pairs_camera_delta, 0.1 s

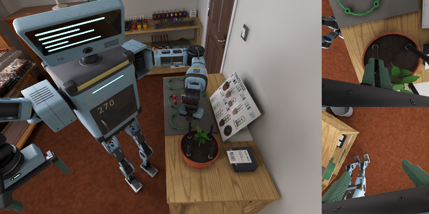R -306 207 431, 9 70 71, -70 56 -45, 110. L 163 93 913, 8 69 72, 91 24 -34, 7. Base. Camera 973, -9 -69 -72

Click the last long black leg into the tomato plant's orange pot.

R: position x=+1 y=+1 z=+0 rotation rx=+0.1 ry=-0.1 rz=+0.1 | L: position x=+1 y=-3 z=-5 rotation rx=+0.0 ry=+0.2 rz=-0.2 grip=-7 | base forward=+0 left=+0 turn_left=+0.0
